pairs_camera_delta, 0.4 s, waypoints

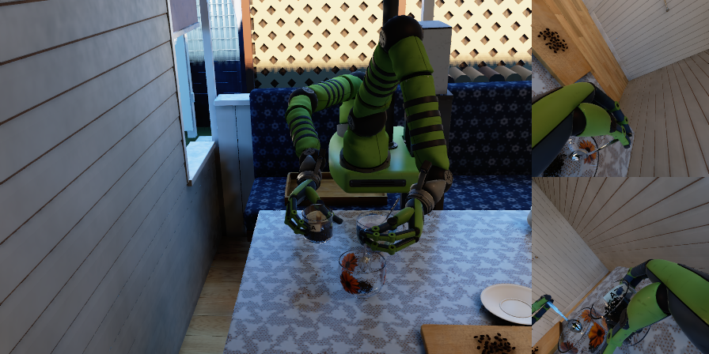R 141 119 1316, 44 68 -59, -88 21 -42, 83, tips 14 -10 144, 24 88 144, 6 89 145. L 221 123 1126, -96 24 -16, -28 -69 67, 0, tips 15 -36 146, 24 -47 144, 6 -50 144. Camera 724, -5 -93 -37

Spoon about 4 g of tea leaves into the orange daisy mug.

R: position x=-63 y=+23 z=+38 rotation rx=-6.6 ry=+3.7 rz=+2.9 grip=-15 thumb thumb_x=+2 thumb_y=+30 thumb_z=+5 index index_x=-3 index_y=-26 index_z=-4 middle middle_x=+0 middle_y=-18 middle_z=-3 | L: position x=+2 y=+38 z=-2 rotation rx=+11.0 ry=+0.4 rz=+0.1 thumb thumb_x=+3 thumb_y=-18 thumb_z=-2 index index_x=-4 index_y=+12 index_z=-6 middle middle_x=+0 middle_y=+7 middle_z=-4
